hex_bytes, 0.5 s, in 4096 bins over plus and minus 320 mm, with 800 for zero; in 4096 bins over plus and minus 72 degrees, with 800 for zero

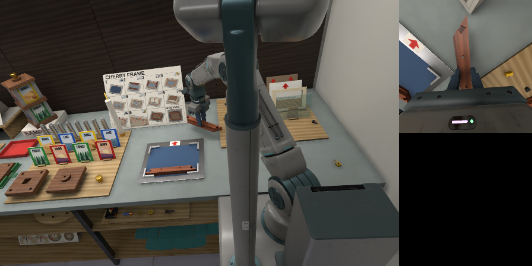R -76 695 944, 0 100 0, 60 0 80, 24. Base. Camera 768, -8 63 77, 99 13 0

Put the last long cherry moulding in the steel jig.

9034B080A80A7FC4D9DF7800800800
